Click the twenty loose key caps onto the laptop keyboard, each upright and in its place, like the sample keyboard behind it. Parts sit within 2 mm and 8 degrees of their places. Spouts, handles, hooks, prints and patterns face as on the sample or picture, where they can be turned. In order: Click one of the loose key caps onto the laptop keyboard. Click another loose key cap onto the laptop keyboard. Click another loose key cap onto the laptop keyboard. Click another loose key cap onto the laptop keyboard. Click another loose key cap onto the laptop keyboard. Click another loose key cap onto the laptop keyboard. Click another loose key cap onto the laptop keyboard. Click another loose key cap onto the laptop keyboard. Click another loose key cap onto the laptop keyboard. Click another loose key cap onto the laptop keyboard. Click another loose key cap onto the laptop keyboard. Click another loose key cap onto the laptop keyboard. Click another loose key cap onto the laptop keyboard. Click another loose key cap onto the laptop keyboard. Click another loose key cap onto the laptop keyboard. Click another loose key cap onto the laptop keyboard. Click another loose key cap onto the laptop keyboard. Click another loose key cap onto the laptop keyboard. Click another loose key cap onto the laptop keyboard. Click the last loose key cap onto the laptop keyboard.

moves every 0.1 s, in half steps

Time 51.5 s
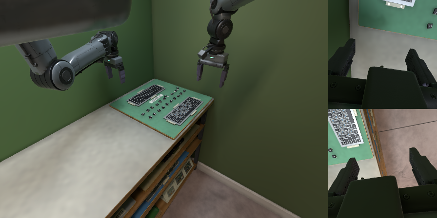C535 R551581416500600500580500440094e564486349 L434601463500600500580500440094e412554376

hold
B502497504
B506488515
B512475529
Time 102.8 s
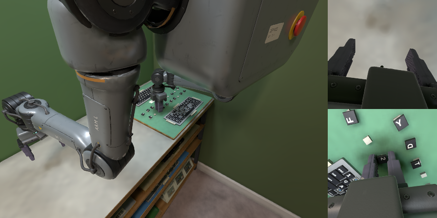C535 R493645452500600500447500584022e565580402 L387628360500600500576500565094e467580318

hold
R500500500500500500486
hold
hold
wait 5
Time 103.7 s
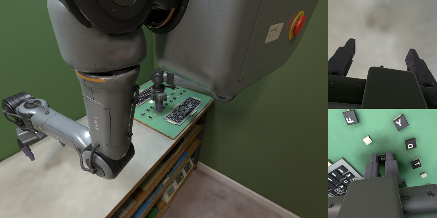C535 R493645452500600500447500584015e565580402 L387628360500600500576500565094e467580318

R502486499500498500500
R504474498500494500500
R516476492500488500500
R531484487500480500500
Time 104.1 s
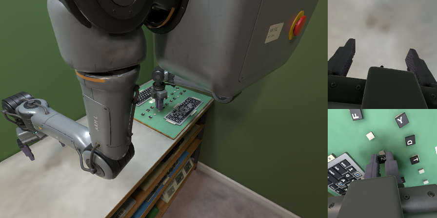C535 R495641452499600500442499582015e565581399 L387628360500600500576500565094e467580318

R549490478499478498500
R558492473499478498500
R556498474500476500500
R549504478500476500500
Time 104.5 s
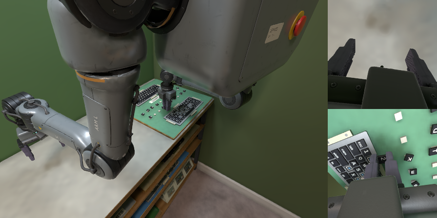C535 R506639446500600500429500570015e571582390 L387628360500600500576500565094e467580318

R535508485500478500500
R522510489500480500500
R511506495500488500500
hold
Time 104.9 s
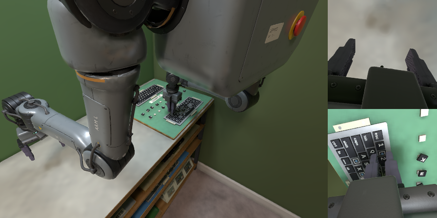C535 R512641444500600500420500560015e575582387 L387628360500600500576500565094e467580318

hold
hold
R499510503
R501518502
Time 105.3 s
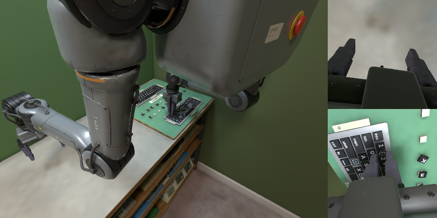C535 R512643444500600500420500560015e575582387 L387628360500600500576500565094e467580318

R501518502500498500500
R500512500500498500510
R500506500500500500507
hold
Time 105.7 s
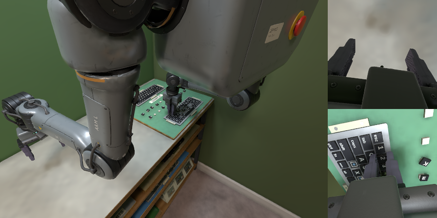C535 R512645444500600500419500559024e577582390 L387628360500600500576500565094e467580318

hold
hold
hold
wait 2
R496496502
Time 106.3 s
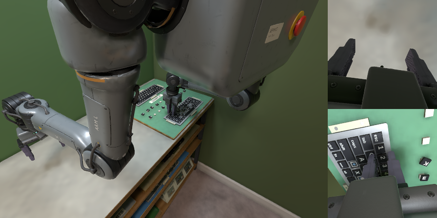C535 R512645444500600500419500559022e577582389 L387628360500600500576500565094e467580318

R493492504
R487494509
R484500512
R487508511
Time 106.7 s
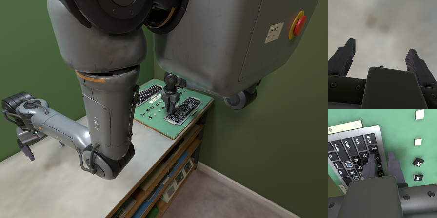C535 R509644446500600500419500559022e575582391 L387628360500600500576500565094e467580318

R496514504
R500516500
R499520498
hold
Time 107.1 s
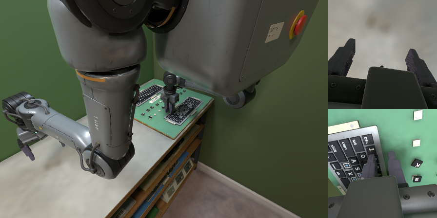C535 R509645446501600500419501559023e574582393 L388628360500600500576500565094e467580318

R501522497
hold
hold
R499500498501502502500
R494482496501506502500
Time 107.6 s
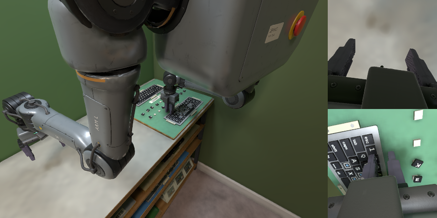C535 R509644446501600499420502560022e573582392 L387628360500600500576500565094e467580318

R476474492504512503500
R454478485503518501500
R429486475500522500500
R413490469500522500500
